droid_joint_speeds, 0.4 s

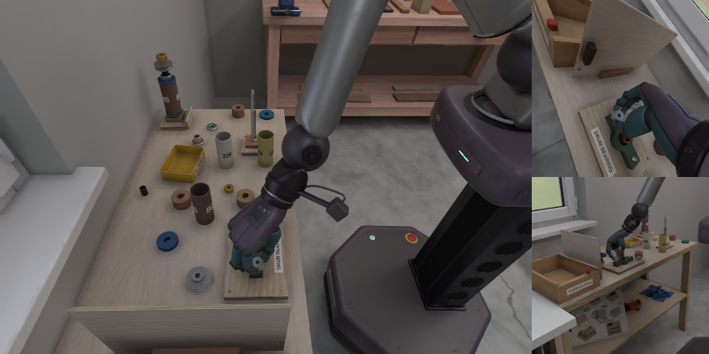R joints 3 55 25 107 2 -11 -35, 517 207 63, -2 1 -100, 77 64 -1, 15, tips 15 31 124, 24 60 125, 5 62 125, -10 42 56, -22 42 50. Torso joints 648. Base. Camera 507 493 572, 0 -71 -70, -100 -1 2

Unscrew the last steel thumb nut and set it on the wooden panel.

[-0.69, -0.07, -0.43, 0.05, 0.98, -0.19, 0.14, 1.00, 0.000, 0.000, 0.000, 0.000, 0.000, 0.000, 0.000, 0.000, 0.000, 0.000, 0.000, 0.000, 0.000, 0.000, 0.000, 0.000, 0.000, 0.000, 0.000]
